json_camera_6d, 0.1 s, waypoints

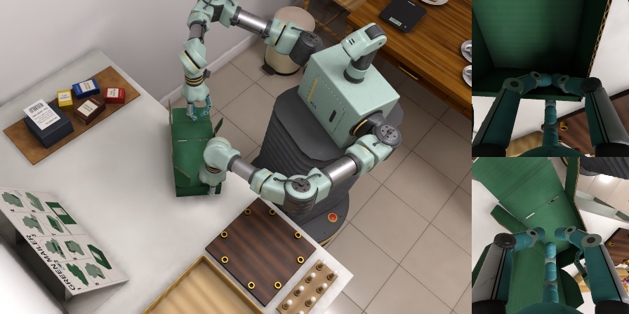R -138 -152 1612, -1 65 76, 58 62 -52, 17, tips 0 -18 147, 14 8 147, -13 8 147. L -93 103 1594, -16 50 85, 78 -46 42, 5, tips 0 9 144, 7 -2 143, -13 -7 146. Base. Camera 1489, 11 -49 -86
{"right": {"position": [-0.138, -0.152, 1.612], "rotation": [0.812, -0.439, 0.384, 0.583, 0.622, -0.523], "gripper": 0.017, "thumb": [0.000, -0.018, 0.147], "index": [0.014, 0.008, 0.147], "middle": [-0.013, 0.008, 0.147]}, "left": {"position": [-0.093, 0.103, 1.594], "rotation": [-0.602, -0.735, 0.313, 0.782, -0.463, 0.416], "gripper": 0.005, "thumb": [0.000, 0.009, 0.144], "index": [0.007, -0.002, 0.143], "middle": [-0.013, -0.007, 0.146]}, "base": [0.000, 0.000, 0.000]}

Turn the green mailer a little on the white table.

{"right": {"position": [-0.132, -0.154, 1.609], "rotation": [0.857, -0.366, 0.362, 0.515, 0.638, -0.573], "gripper": 0.009, "thumb": [0.000, -0.016, 0.147], "index": [0.012, 0.007, 0.147], "middle": [-0.012, 0.007, 0.147]}, "left": {"position": [-0.094, 0.107, 1.593], "rotation": [-0.594, -0.739, 0.318, 0.788, -0.455, 0.414], "gripper": 0.000, "thumb": [-0.001, 0.003, 0.140], "index": [0.001, -0.009, 0.142], "middle": [0.004, 0.009, 0.133]}, "base": [0.000, 0.001, 0.000]}
